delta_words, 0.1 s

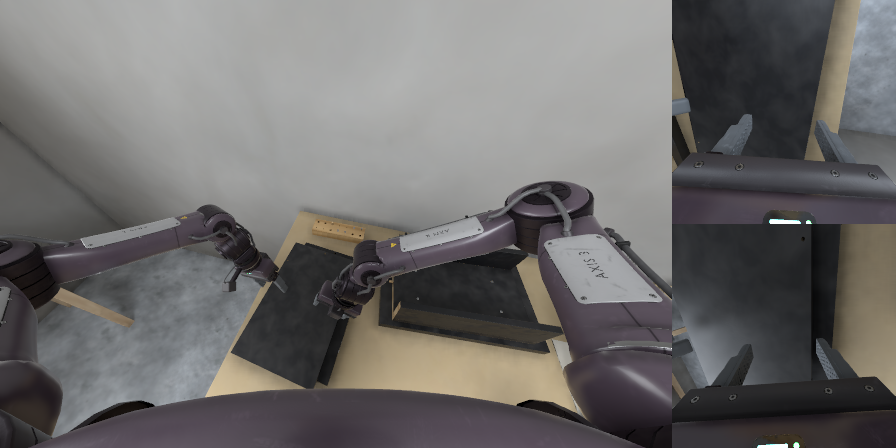R -15 662 232, -29 95 11, 89 30 -33, 80. L -197 661 302, 29 95 -11, -89 31 33, 80. Base. Head 0 50. Camera 1504, 0 77 64, 100 0 0

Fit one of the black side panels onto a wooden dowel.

R left 1 down 19 away 1 tipaway 0 L right 2 down 19 tipaway 0 close 1 B500500500
